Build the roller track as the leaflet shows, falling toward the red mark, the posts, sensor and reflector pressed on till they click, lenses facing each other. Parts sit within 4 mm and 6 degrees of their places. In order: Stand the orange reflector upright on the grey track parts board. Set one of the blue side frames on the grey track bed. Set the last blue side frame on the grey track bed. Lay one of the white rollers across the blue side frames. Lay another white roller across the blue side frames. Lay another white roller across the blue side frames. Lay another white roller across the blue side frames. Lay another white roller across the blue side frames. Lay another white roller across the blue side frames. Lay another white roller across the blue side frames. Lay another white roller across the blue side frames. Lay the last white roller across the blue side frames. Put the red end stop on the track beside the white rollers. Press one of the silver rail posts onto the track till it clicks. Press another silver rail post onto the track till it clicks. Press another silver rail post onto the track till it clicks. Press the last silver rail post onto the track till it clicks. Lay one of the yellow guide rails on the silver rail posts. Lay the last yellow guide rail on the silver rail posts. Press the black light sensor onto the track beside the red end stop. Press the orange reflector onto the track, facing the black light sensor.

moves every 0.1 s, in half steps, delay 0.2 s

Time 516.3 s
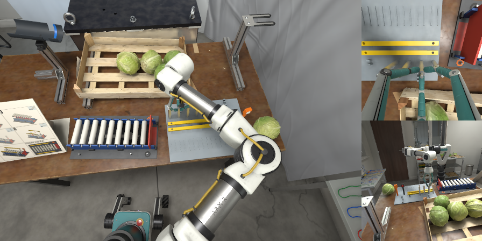C565 R501686352500600500408500539010t500489699i509506699m490506698e551609274

Ri469480483
Rt500524490
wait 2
R497476497e500488500
R497456497e501478496
R499442499
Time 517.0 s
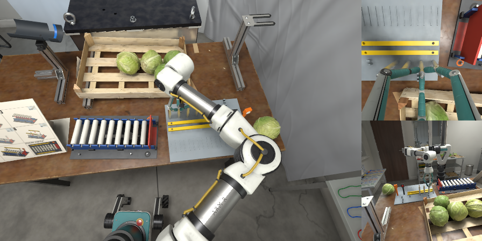C565 R501686352500600500408500539009t500489698i509506699m490506698e551609274

R499442499
R497458497
hold
hold
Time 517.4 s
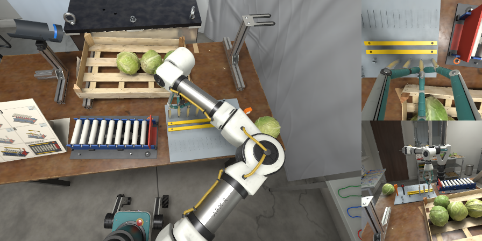C565 R501677352500600500408500539009t500489698i509506699m490506698e551605274

hold
R499496499
hold
R499484499
R499462499
R497430497
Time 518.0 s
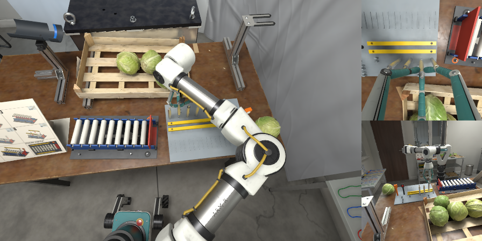C565 R501676352500600500408500539009t500489698i509506699m490506698e551604274

R494400497
R480384497e483450503
R459388495500498500500
R434404495
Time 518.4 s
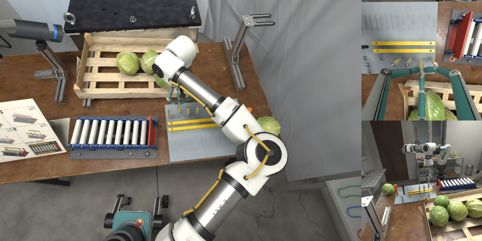C565 R501666352500600500408500539009t500489698i509506699m490506698e550601274

R410424493500498500500i469479483m531481484
R390444493
R374462491501498501500e437470539
R364474490
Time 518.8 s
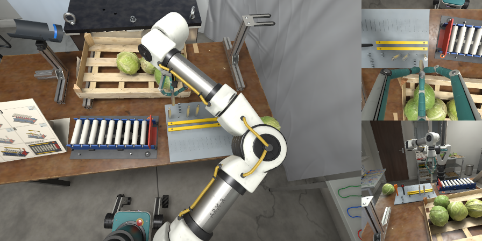C565 R490649351500600500407500538009t500489698i509506699m490506698e541592279

R360484491
R357492491
R357496491500498503500e415488544
R356498490e412488539
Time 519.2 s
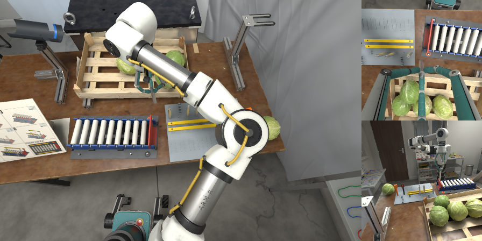C565 R470645350500600501407499537009t500489698i509506699m490506698e532588284

R356496490e405488537
R357498491501498501500e402494534
R357498491e396496531
R359498490501498501500e394496526
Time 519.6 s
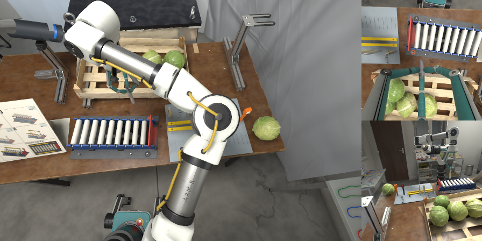C565 R443645349499600500407499536009t500489698i509506699m490506698e512585292

R357500488e387502524
R357502491501498501500e381502518
R359510490e380510514
R362524490501498501500e383518509
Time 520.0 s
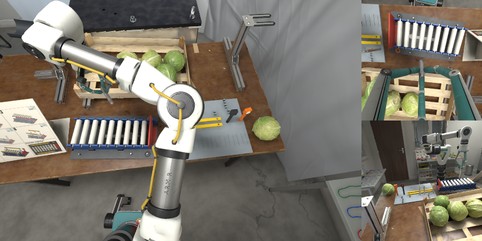C565 R419645348499600500406499535009t500489698i509506699m490506698e492584297

R369542491501498501500e388526506
R381564493e400536503
R397586492501498501500
R418598493
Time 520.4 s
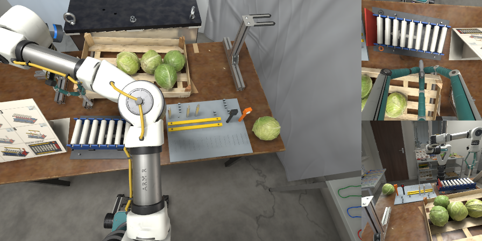C565 R395650347498600500406498534009t500489698i509506699m490506698e472588298

R442598495500498503500
R465588495
R479578496503498503500e491542508
R489568497e496534507
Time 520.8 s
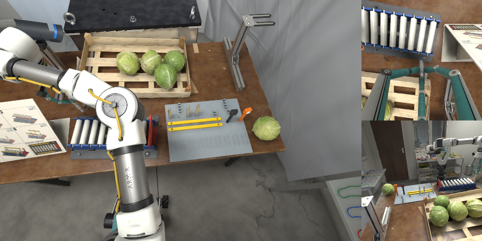C565 R383664346498600500406498533009t500489698i509506699m490506698e464595299

R494560497e496530507
R497544497
hold
hold
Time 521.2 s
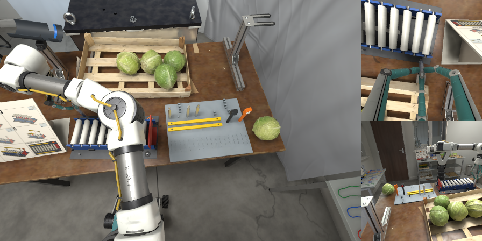C565 R380677346497600501406497533009t500489698i509506699m490506698e463601300

hold
hold
R499502499
R499506499
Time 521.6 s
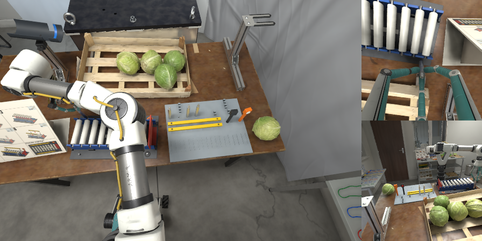C565 R380680346497600501406496533009t500489698i509506699m490506698e463603300

R499510499
R500510497
R500510497
hold
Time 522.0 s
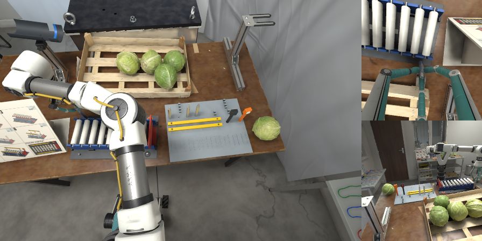C565 R380682346497600501406497533009t500489698i509506699m490506698e463604300

R499506499
R499506499
R499510499t500523490i470479482m531480483
R500514497
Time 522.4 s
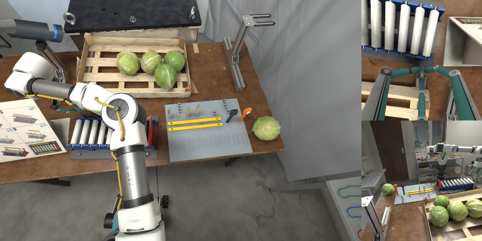C565 R380684346497600501406496533009t500489698i509506699m490506698e463605300

R500516497
R500516497
R499516499
R499514499
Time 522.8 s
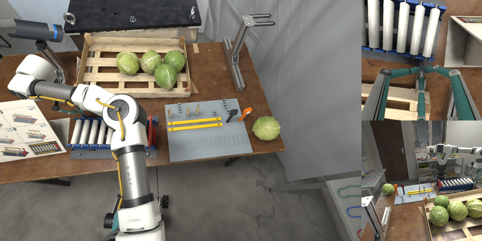C565 R380686346497600501406496533009t500488698i509506698m490505698e463606301

R499514499
hold
hold
R500502497
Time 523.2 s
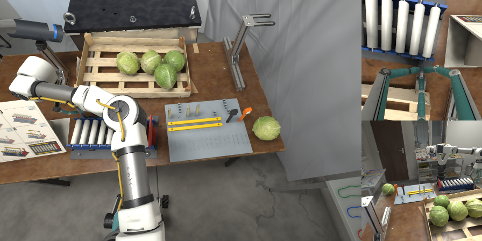C565 R380687346496600502406496533009t500488698i509505698m490505698e463607301

R500494497
R500492497
hold
R500494497
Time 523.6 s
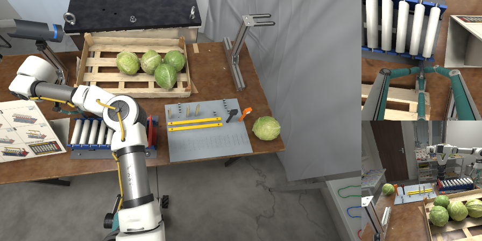C565 R380687346497600501406496533009t500488698i509505698m490505698e463607301

hold
hold
Rt500512496i485489493m516490493
Rt500501500i500500501m500500501
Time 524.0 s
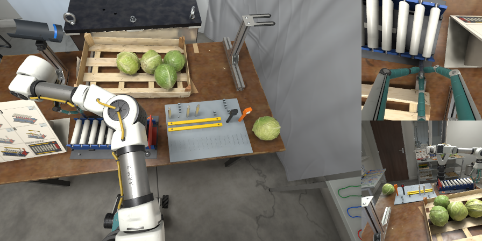C565 R380687346497600501406497533009t500488698i509505698m490505698e463607301

Rt500499500i501500500m499500500
Rt500499499i501501499m499501499
Rt500498500i501500499m499500499
Rt500498500m499501500
hold
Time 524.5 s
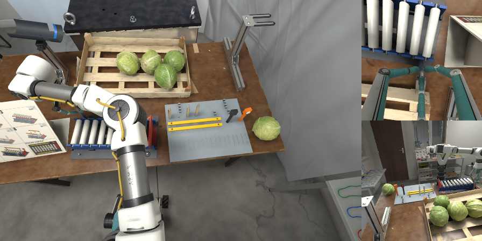C565 R380686346497600501406496533015t500486698i512507699m488506698e463606301

Rt500501500
R499488499t500501500
R499468499
R507444499t500498500i502501499m498501500e501468496
R521424499
R551424498t500498500i504502500m498501500
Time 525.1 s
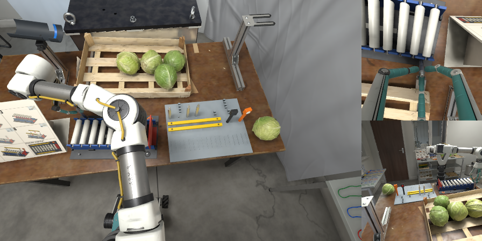C565 R380685346497600501406497533016t500485698i512507699m487507699e463606301

R586440500499500499500t500497500i503502501m498502500
R613462501499502499500t500497501i503502502m498502501e606478505
R629476503i502501501e619482501
R633486502499502499500t500499501m499501501e619484496
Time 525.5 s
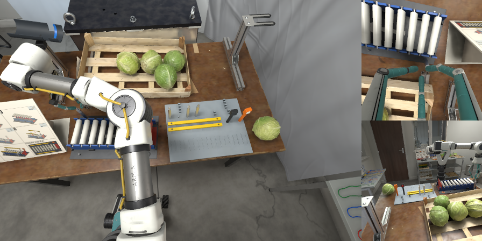C565 R387673346497600502406496533023t500482698i516509698m485509699e471598301

R634490500499502499500m499500500
R634494500t500499500
R633498502497502497500
R633498502499504496500e605502476
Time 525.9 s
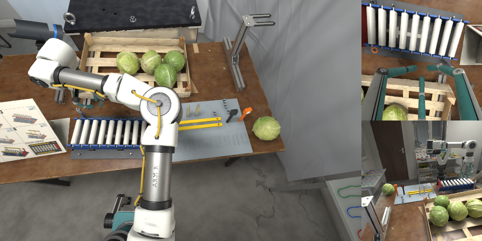C565 R413670347497600501406497534027t500480699i517510699m483510700e497595299

R631500503e601504471
R631498503e601504466
R631496503499502499500e595504463
R633498502
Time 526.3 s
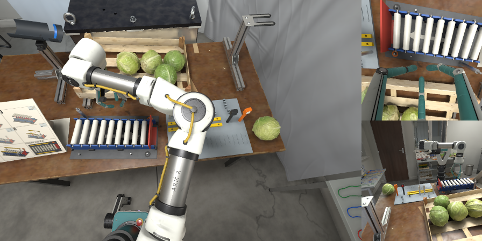C565 R436670348498600501407498536028t500479699i517510699m482510699e516596295

R633498502499504499500
R633500502
R633502502499504496500e580514453
R629506503e570510454
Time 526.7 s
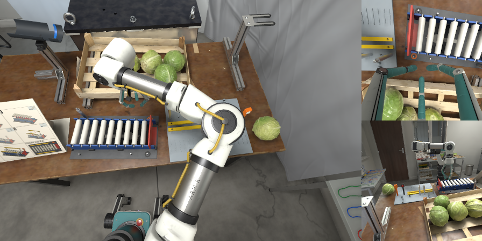C565 R456670349498600501407498537028t500479699i517510699m482510699e528596289

R622510501e563510455
R605514501
R578522499
R547522499500502497500
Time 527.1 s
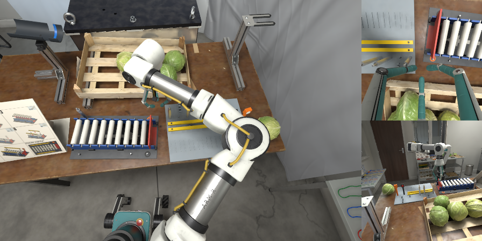C565 R479671350499600500408499538028t500479699i517510699m482510699e541598281

R521512499
hold
hold
R499498499500500500500
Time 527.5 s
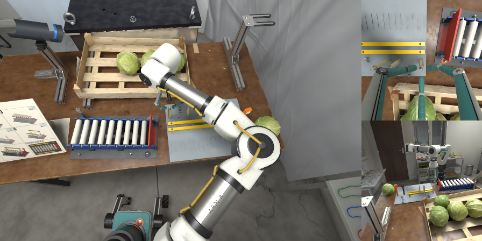C565 R490675350500600500408500539028t500479699i517510699m482510699e547601277

hold
hold
R494502500
R493512501500498500500
R493530501
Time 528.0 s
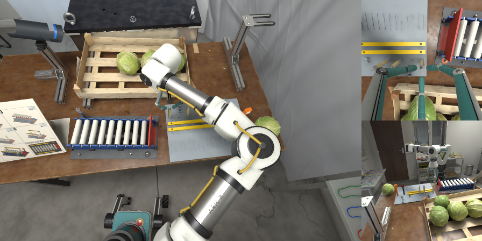C565 R490675350500600500408500539028t500479699i517510699m482510699e547601277

R496546501
R499552499
R499546499
R497530497
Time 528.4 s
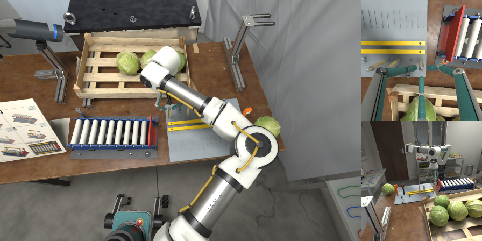C565 R489681350500600500408500538028t500479699i517510699m482510699e546604278

R497514497
hold
Rt500502500i498499500m502499500
Rt500504500i496498500m504498500
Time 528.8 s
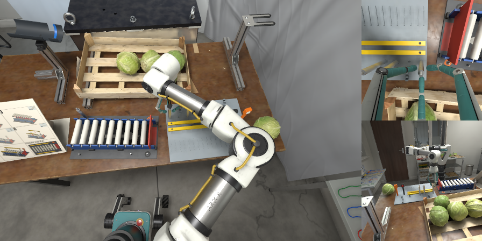C565 R489686350500600500408500538028t500479699i517510699m482510699e546606278

Rt500504500i496498500m504498500
Rt500504500i497498500m504498500
Rt500506498i493495497m508496497
Rt500501500i499499500m501499500
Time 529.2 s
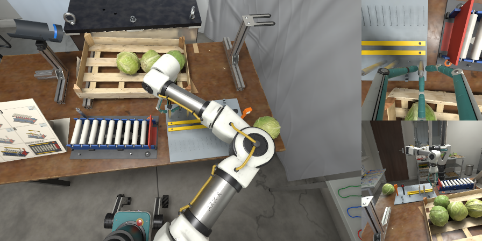C565 R489686350500600500408500538020t500483699i514508699m486508699e546606278

Rt500506498i492495497m508495497
Rt500516494i480489491m520488491
Rt500526489i469482484m532482484
hold
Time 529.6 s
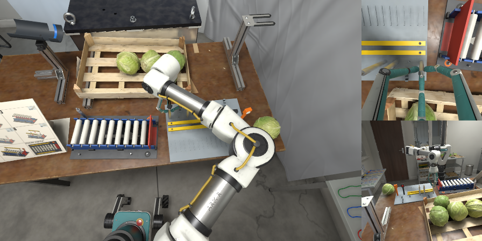C565 R489686350500600500408500538013t500486699i511506699m489506699e546606278

Rm530482484
Rt500523491
hold
hold
R499476499
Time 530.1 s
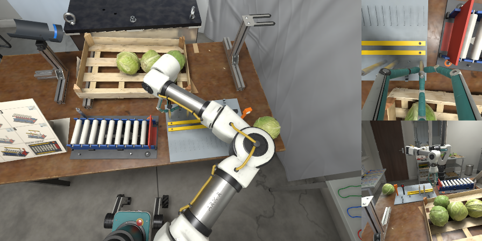C565 R489686350500600500408500538009t500488697i510506698m491506698e546606278

R499456499e499478496
R499442499
R497442497
R497460497
hold
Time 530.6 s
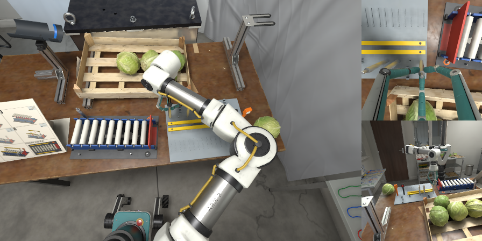C565 R489679350500600500408500538009t500488697i510506698m491506698e546602278

hold
hold
hold
hold
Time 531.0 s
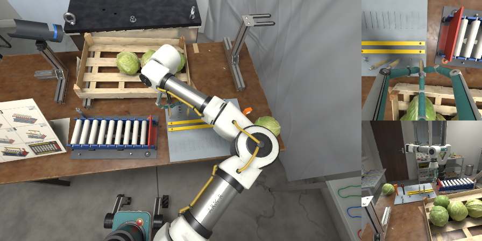C565 R489676350500600500408500538009t500488697i510506698m491506698e546601278

R494476497
R489452494
R472426486
R449414474
R423418461501498501500e477456508
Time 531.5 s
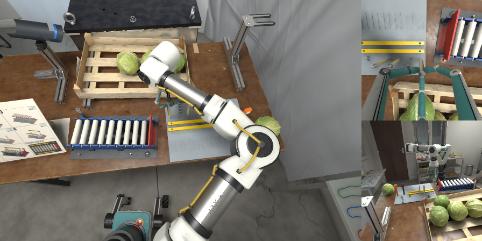C565 R488670350500600500408500538009t500488697i510506698m491506698e545599278

R403432452
R389452446
R382466442499498501500
R379480439e454478525
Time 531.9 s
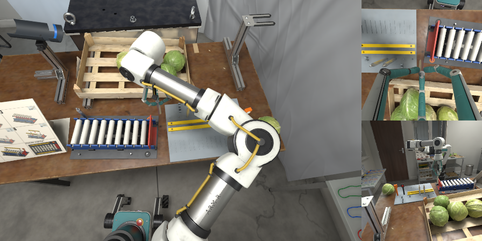C565 R476659344500600501407499537009t500488697i510506698m491506698e542593279

R378490438e447480529
R376494439e446482528
R376498439501498501500e436482532
R376498439i470481484m529481484e433480529
